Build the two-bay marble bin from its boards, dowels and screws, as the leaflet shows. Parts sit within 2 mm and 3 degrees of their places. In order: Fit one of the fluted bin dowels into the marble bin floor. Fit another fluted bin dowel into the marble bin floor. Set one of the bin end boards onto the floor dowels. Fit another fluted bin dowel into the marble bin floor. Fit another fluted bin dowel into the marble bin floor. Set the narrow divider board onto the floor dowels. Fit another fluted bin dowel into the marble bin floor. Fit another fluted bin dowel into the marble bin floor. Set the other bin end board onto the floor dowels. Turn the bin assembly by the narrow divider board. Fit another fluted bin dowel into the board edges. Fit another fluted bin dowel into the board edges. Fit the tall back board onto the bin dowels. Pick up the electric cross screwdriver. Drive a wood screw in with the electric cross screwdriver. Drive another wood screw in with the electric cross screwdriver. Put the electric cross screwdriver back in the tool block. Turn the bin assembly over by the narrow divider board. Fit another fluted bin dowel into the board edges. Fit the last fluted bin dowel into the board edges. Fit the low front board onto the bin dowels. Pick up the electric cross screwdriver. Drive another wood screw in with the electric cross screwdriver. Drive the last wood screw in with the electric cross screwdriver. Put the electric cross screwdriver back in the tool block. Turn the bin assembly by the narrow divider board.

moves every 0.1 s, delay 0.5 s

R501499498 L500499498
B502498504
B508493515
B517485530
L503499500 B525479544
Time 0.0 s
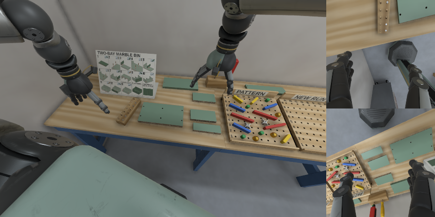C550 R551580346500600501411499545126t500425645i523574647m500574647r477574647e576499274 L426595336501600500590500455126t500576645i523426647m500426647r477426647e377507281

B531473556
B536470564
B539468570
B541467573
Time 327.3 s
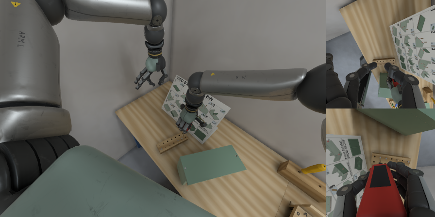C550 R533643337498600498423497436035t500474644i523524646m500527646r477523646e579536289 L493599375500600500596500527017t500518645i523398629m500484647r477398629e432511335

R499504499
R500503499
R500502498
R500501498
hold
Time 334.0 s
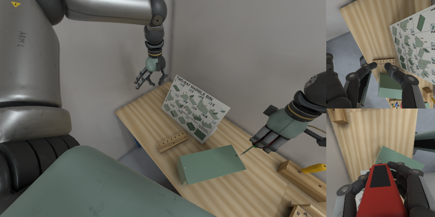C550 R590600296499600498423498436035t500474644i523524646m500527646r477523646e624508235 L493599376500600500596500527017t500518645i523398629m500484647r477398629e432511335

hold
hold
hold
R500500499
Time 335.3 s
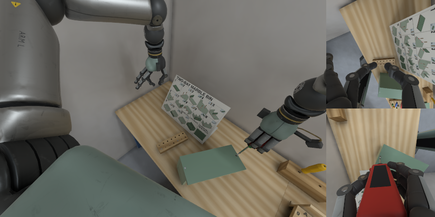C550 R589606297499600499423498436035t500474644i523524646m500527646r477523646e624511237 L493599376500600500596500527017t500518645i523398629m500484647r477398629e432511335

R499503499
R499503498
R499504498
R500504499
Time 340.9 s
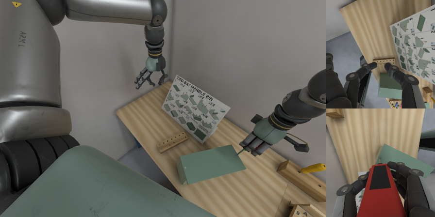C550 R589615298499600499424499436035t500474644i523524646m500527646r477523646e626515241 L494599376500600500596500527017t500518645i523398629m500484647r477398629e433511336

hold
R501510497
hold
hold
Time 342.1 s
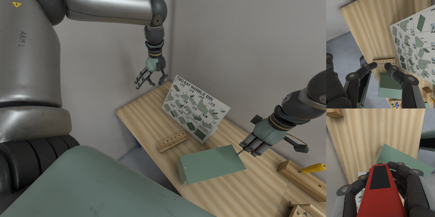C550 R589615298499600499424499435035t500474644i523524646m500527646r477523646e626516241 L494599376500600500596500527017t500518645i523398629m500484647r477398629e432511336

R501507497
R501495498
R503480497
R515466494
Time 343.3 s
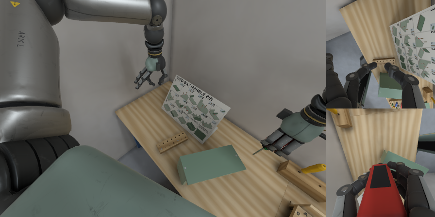C550 R606602292498600499423498436035t500474644i523524646m500527646r477523646e630513225 L493599376500600500596500527017t500518645i523398629m500484647r477398629e432511335

R553509483
R553510484
R553511484
R553510484501501499500
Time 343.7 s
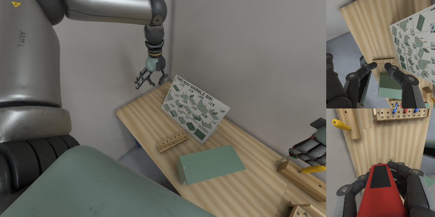C550 R630607285498600499422497437035t500474644i523524646m500527646r477523646e634519214 L493599376500600500596500527017t500518645i523398629m500484647r477398629e431511335

R552510484e501504504
R551511484e502507512
R551512484e503512517
R549517485e504519522
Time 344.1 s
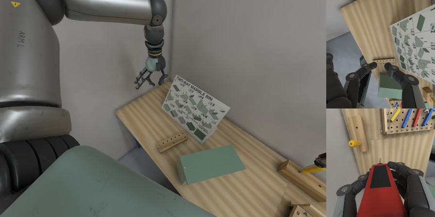C550 R653612277497600499422497438035t500474644i523524646m500527646r477523646e636524209 L493599376500600500596500527017t500518645i523398629m500484647r477398629e431511335

R547523486500501500500e503523529
R537529489e502526528
R525532493e501526524
R512527495
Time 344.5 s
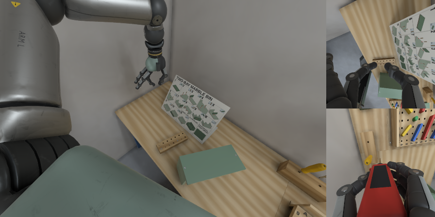C550 R676618270497600500421497438035t500474644i523524646m500527646r477523646e637528212 L493599376500600500596500527017t500518645i523398629m500484647r477398629e431511335

R502517498
R497507499
R497501499
hold
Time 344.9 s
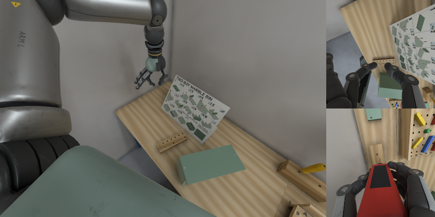C550 R693631264496600499421496439035t500474644i523524646m500527646r477523646e638539221 L493599376499600500596500527017t500518645i523398629m500484647r477398629e431511335

hold
hold
hold
R496497500
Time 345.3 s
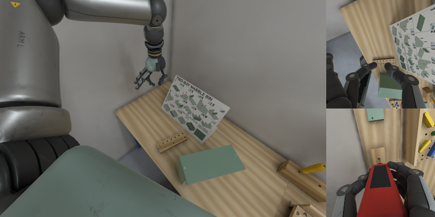C550 R695636264497600500421497439035t500474644i523524646m500527646r477523646e638542223 L493599376500600500596500527017t500518645i523398629m500484647r477398629e431511335

R495496500
hold
R498497499
hold
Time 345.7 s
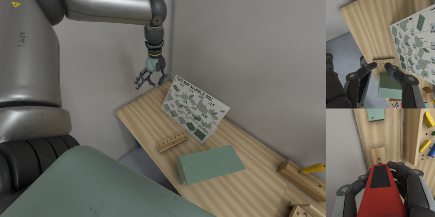C550 R695636264497600500421497439035t500474644i523524646m500527646r477523646e638542223 L493599376499600500596500527017t500518645i523398629m500484647r477398629e431511335

hold
R498501502
R498505504500500499500
R498506505
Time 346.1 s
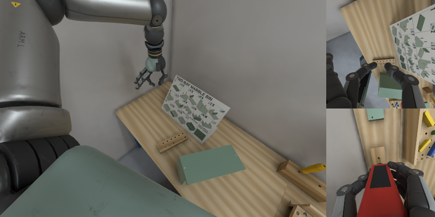C550 R694636264497600500421497439035t500474644i523524646m500527646r477523646e638542222 L493599376500600500596500527017t500518645i523398629m500484647r477398629e431511335

R498505503500500499500
R498503502
R497502500e500508504
R497502499e500510504
R498504498
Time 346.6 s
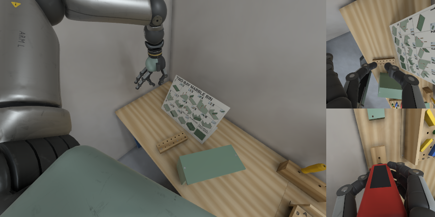C550 R694637266497600500421497439035t500474644i523524646m500527646r477523646e638542223 L493599376500600500596500527017t500518645i523398629m500484647r477398629e431511335

R498507498
R498509499
R497512500
R498515500
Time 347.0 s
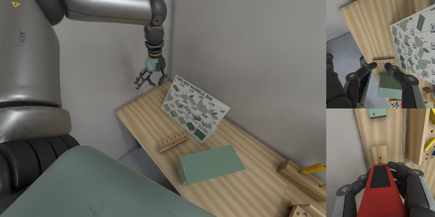C550 R694640267498600500421498439035t500474644i523524646m500527646r477523646e638545224 L493599376500600500596500527017t500518645i523398629m500484647r477398629e431511335

R498516499
R498516499e498516508
R497513500
R497510499
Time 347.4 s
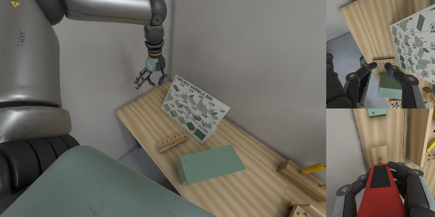C550 R694644266498600499421498439035t500474644i523524646m500527646r477523646e638548225 L493599376500600500596500527017t500518645i523398629m500484647r477398629e431511335

R498505499
R498502499
hold
hold
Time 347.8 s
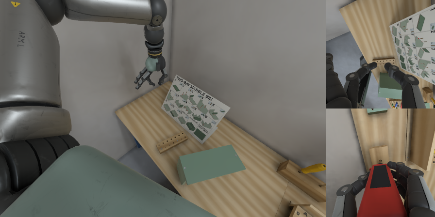C550 R694652267498600499421498439035t500474644i523524646m500527646r477523646e638554227 L493599376500600500596500527017t500518645i523398629m500484647r477398629e431511335

hold
R498498499
R498500499
R498501499
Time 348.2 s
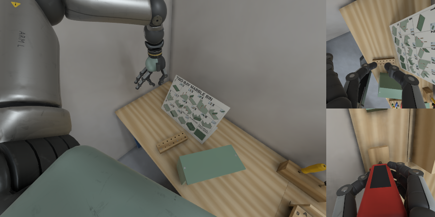C550 R694655267498600499421498439035t500474644i523524646m500527646r477523646e638555227 L493599376500600500596500527017t500518645i523398629m500484647r477398629e431511335

R498501499
R497501499
R497501499
R498501499
R498501500
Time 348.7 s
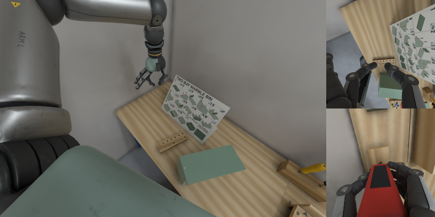C550 R694656267498600499421498439035t500474644i523524646m500527646r477523646e638556228 L493599376500600500596500527017t500518645i523398629m500484647r477398629e431511335

R498497499
R498497499
hold
hold
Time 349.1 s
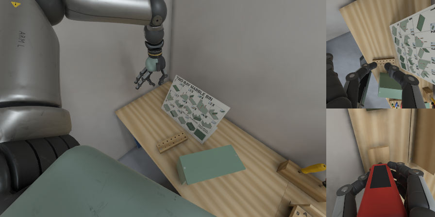C550 R694657267498600499421498439035t500474644i523524646m500527646r477523646e638556228 L493599376500600500596500527017t500518645i523398629m500484647r477398629e431511335

hold
hold
Rt500530487i500482494m500482495r500484495
R498499499500501500500t500512497i500493499m500493499r500494499
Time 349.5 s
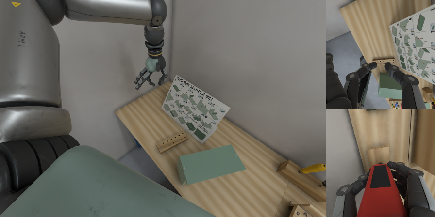C550 R694657267498600499421498439035t500474644i523524646m500527646r477523646e638556228 L493599376500600500596500527017t500518645i523398629m500484647r477398629e431511335

Rt500499500i500500501m500500501r500501500
R497499499500499500500i500501500m500501500
hold
Rt500500499i500501499m500501499r500501499
Rt500499500i500503500m500503500r500503500
R498497499t500494500i500508500m500507500r500509500
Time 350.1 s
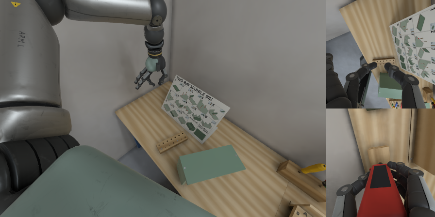C550 R694657267498600499420498440037t500473644i523525646m500527647r477524646e638557228 L493599376500600500596500527017t500518645i523398629m500484647r477398629e431511335

R498485499t500489501i500513500m500511500r500514500
R499471499t500489501i500510500r500511500
R499458499t500494501i500505500m500504500r500506500
R498452498
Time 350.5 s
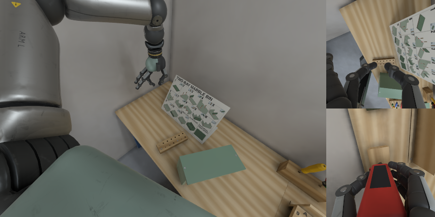C550 R694657267498600499421498439040t500471644i523526646m500529646r477525646e638557228 L493599376500600500596500527017t500518645i523398629m500484647r477398629e431511335

R498451499m500499500
R497458498500500500500t500501500m500499500
R491464499502501500500
R482470498505502501500
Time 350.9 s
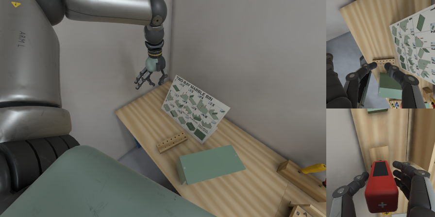C550 R694647267498600500421498439060t500461645i523537646m500538646r477537646e638551225 L493599376500600500596500527017t500518645i523398629m500484647r477398629e431511335

R467483496508502503500
R454494495510503504500
R447504496513503504500
R442512497515504505500
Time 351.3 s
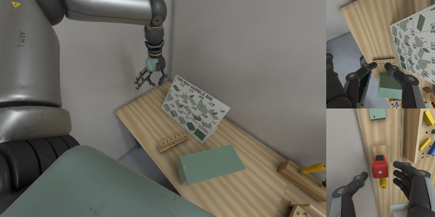C550 R693629267498600501421499439059t500461645i523537646m500538646r477537646e639542220 L493599376500600500596500527017t500518645i523398629m500484647r477398629e431511335

R441518496517504507500
R442520496518505508500
R441522496520505508500
R440522496521505509500
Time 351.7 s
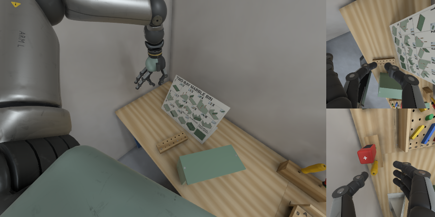C550 R676626266495599516418505443059t500461645i523537646m500538647r477537646e639545195 L493599376500600500596500527017t500518645i523398629m500484647r477398629e431511335

R441521496521505510500e471520453
R442521496521504510500
R442522497522504510500e474508467
R441524496522504511500e484494479
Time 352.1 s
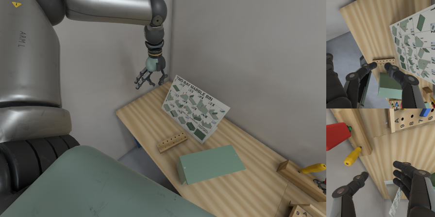C550 R651634266488590541414511451059t500461645i523537646m500538647r477537646e631555169 L493599376500600500596500527017t500518645i523398629m500484647r477398629e431511336

R452518496518504509500e496490494
R466513496513503506500e502495502
R474511497510501505500e505501506
R476510497509501505500e511499513
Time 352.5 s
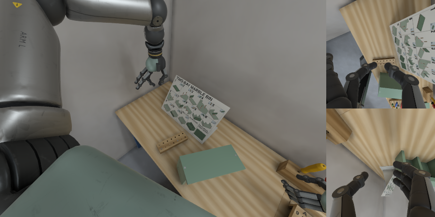C550 R627643266481571568409513461059t500461645i523537646m500538647r477537646e619561152 L493599376500600500596500527017t500518645i523398629m500484647r477398629e432511336

R476509497508501504500e523492530
R474510497508501504500e533492547
R470512498510501505500e534505558
R468512499511502506500e527522558
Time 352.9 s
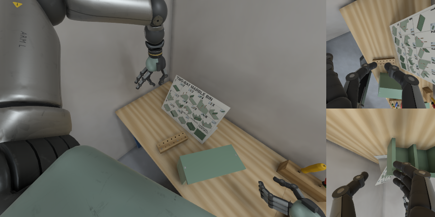C550 R610649266478553582406511467059t500461645i523537646m500538647r477537646e618559150 L493599376500600500596500527017t500518645i523398629m500484647r477398629e432511336

R466511500511502506500e519536558
R460514500512502506500e509554560
R454516501514502507500
R449516504515502508500e481575538
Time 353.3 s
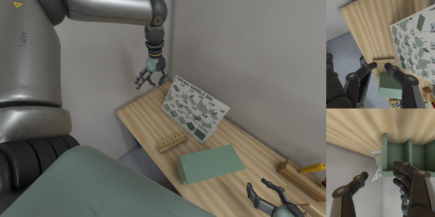C550 R599654266476541588405509470059t500461645i523537646m500538647r477537646e630558167 L493600376500600500596500527017t500518645i523398629m500484647r477398629e432511336

R449515509514502507500e471568516
R453514515511502506500e468557503
R460512523509501505500e470545499
R471508525506500504500e477531499
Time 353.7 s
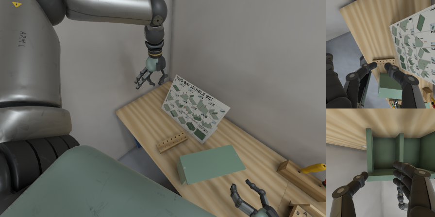C550 R585659266474526593404506472059t500461645i523537646m500538647r477537646e635571186 L493599376500600500596500527017t500518645i523398629m500484647r477398629e432511336

R484503522503500502500e486516498
R494500514e495505498
R498499506500500500500
hold
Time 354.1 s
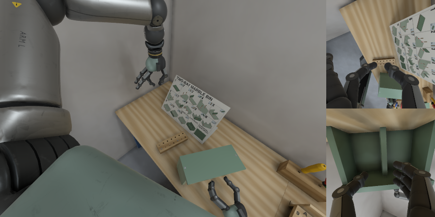C550 R563665274475503597403501475059t500461645i523537646m500538647r477537646e622604196 L493599376500600500596500527017t500518645i523398629m500484647r477398629e432511336

hold
hold
R500500499
Rt500502500i500498500m500498500r500499500
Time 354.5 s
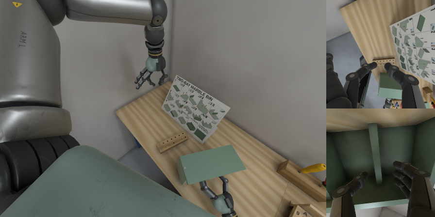C550 R559666280475500597403500475059t500461645i523537646m500538647r477537646e618609195 L493599376500600500596500527017t500518645i523398629m500484647r477398629e432511336

Rt500505500i500495500m500495500r500495500
R499500500500500501500
R499500505t500505500i500495500m500495500r500495500
R499500512500500499500t500501500i500499500m500499500r500500501
R500500516t500509499i500496500m500496500r500496500
R499501516t500501500i500499500m500499500r500499500
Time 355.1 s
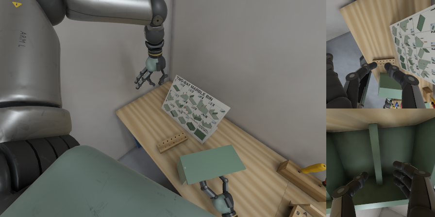C550 R559667280475500597403500475056t500462645i523536646m500536647r477536646e618609195 L493599376500600500596500527017t500518645i523398629m500484647r477398629e432511336

R498500514t500505499i500497500m500497500r500497500
R496499513t500499500i500499500m500499500r500499500
R496500510
R497500508
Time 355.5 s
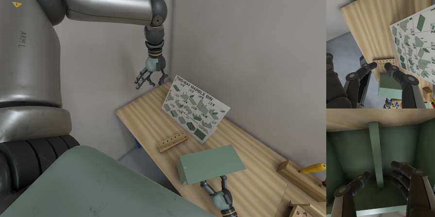C550 R559667285475500597403500475048t500467645i523532646m500532647r477533647e618609197 L493599376500600500596500527017t500518645i523398629m500484647r477398629e432511336

R498499505
R498499503
hold
hold
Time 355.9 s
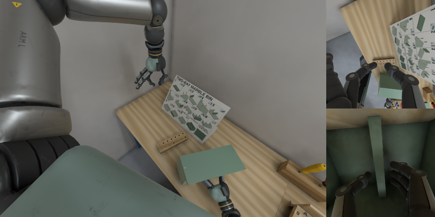C550 R558667290475500597403500475043t500470644i523530646m500530647r477531647e618610199 L493599376500600500596500527017t500518645i523398629m500484647r477398629e432511336

R500499500
hold
hold
hold
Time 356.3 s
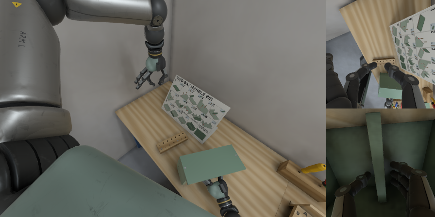C550 R558667293475500597403500475044t500469645i523530646m500530647r477531647e617611201 L493599376500600500596500527017t500518645i523398629m500484647r477398629e432511336

R500500499
R501500498
hold
R500500499
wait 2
R500499499500500501500t500503500i500497500m500496500r500497500
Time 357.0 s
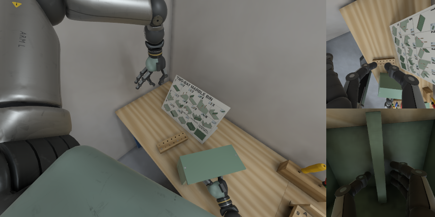C550 R558667293475500597403500475044t500469645i523530646m500530647r477531647e617611201 L493599376500600500596500527017t500518645i523398629m500484647r477398629e432511336

R500500499t500504500i500495500m500495500r500495500
Rt500504500m500495500
R499499499500500499500t500504500i500495500m500495500r500495500
Rt500504500i500495500m500495500r500495500
Rt500504500i500495500m500495500r500495500
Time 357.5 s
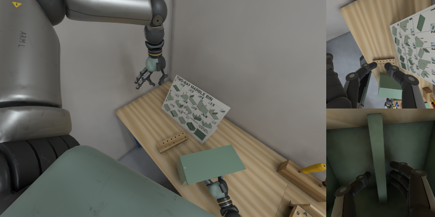C550 R558667293475500597403500475044t500469645i523530646m500530647r477531647e617611201 L493599376500600500596500527017t500518645i523398629m500484647r477398629e432511336

Rt500504500i500495500m500495500r500495500
Rt500504500i500495500m500495500r500495500
Rt500504500i500495500m500495500r500495500
Rt500504500i500495500m500495500r500495500
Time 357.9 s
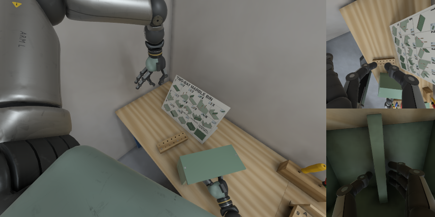C550 R558667293475500597403500475034t500473645i523525646m500525647r477525647e617611201 L493599376500600500596500527017t500518645i523398629m500484647r477398629e432511336

Rt500504500i500495500m500495500r500495500
Rt500504500i500495500m500495500r500495500
Rt500504500i500498500m500499500r500495500
Rt500504501i500501500r500501500
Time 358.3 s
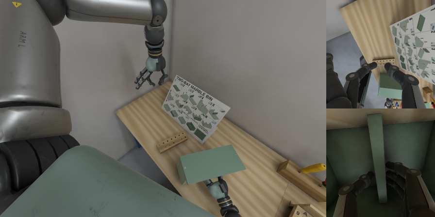C550 R558667293475500597403500475024t500477644i523519646m500519647r477520647e617611201 L493599376500600500596500527017t500518645i523398629m500484647r477398629e432511336

Rt500506498i500496498m500495498r500496498
Rt500519491i500488495m500487495r500488495
Rt500531481i500480491m500479491r500480491
Rt500533478i500478490m500478490r500478490
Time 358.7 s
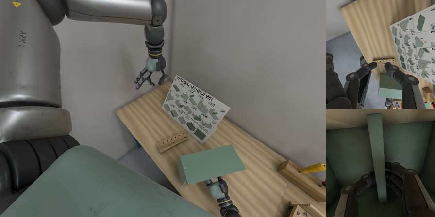C550 R558667292475500597403500475016t500481645i523515647m500515647r477515647e617611201 L493599376500600500596500527017t500518645i523398629m500484647r477398629e432511336

Rt500533479m500478490
R500498499i500479491
R500488499500500501500
R500477499499500504500
R500468500498500513500e513484498
R499466500495500521500
R499469499494500525500
